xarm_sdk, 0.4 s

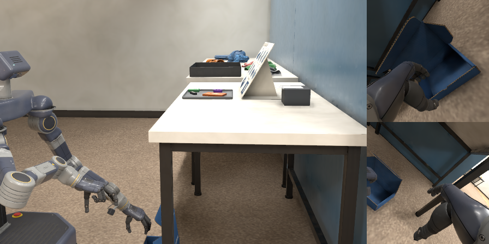R 433 -68 432, 24 5 -97, 95 20 25, 96, tips 15 -13 123, 24 106 124, 6 106 126, -10 40 66, -21 39 60. L 505 216 181, 1 20 -98, -100 1 0, 64, tips 15 -8 125, 21 -87 126, 4 -88 125, -12 -87 122, -28 -89 109. Base. Camera 937 -1506 1090, -12 97 -21, 99 12 -1
right.set_servo_cartesian([433.4, -68.3, 432.1, 165.8, 0.0, 101.7])
right.set_gripper_position(850)
right.move_thumb(14.9, -12.5, 122.7)
right.move_index(23.8, 105.7, 124.3)
right.move_middle(6.0, 106.3, 125.8)
right.move_ring(-10.1, 39.8, 66.2)
right.move_little(-21.4, 38.9, 60.1)
left.set_servo_cartesian([504.9, 216.3, 180.5, -179.8, 11.7, -90.7])
left.set_gripper_position(567)
left.move_thumb(15.2, -8.2, 124.6)
left.move_index(20.9, -86.7, 125.6)
left.move_middle(4.2, -87.8, 125.0)
left.move_ring(-12.1, -86.6, 121.5)
left.move_little(-27.5, -88.5, 109.0)
base.move(0.0, 0.0, 0.0)

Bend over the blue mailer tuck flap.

right.set_servo_cartesian([433.3, -68.3, 432.0, 165.9, -0.1, 101.7])
right.move_thumb(15.0, -12.6, 122.7)
right.move_index(23.8, 105.7, 124.5)
right.move_ring(-10.1, 39.8, 66.0)
right.move_little(-21.4, 38.6, 60.3)
left.set_servo_cartesian([512.4, 218.5, 128.2, -180.1, 11.9, -90.2])
left.set_gripper_position(355)
left.move_thumb(15.8, -21.1, 123.9)
left.move_index(20.9, -79.1, 125.4)
left.move_middle(4.2, -81.7, 125.0)
left.move_ring(-12.1, -81.1, 121.5)
left.move_little(-27.5, -83.5, 109.3)
base.move(0.1, 0.0, 0.0)
